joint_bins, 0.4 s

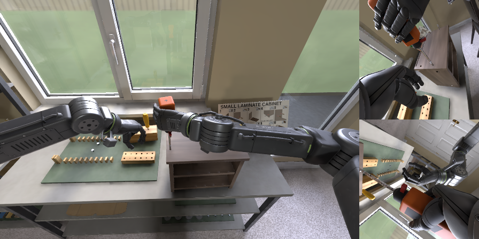R joints 78 39 -82 125 18 -41 -18, 525 31 1178, 96 17 -22, -18 98 -5, 25, tips 8 12 106, 17 55 107, 3 44 100, -10 44 97, -26 66 93. L joints 83 57 -83 117 76 -57 18, 491 136 1077, 0 0 -100, -71 71 0, 22, tips 12 -22 105, 20 -57 105, 5 -57 105, -8 -34 55, -18 -33 50. Torso joints 800. Base. Head -2 40. Camera 135 -2 1480, 77 -3 -64, -3 -100 0

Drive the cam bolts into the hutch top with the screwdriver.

127 128 128 127 127 129 128 32 128 128 128 128 128 128 128 128 128 128 128 128 128 128 128 128 128 128 127 128 128 128 71 128 128 128 128 128 128 128 128 128 128 128 128 128 128 128 128 128 128 128 128 128
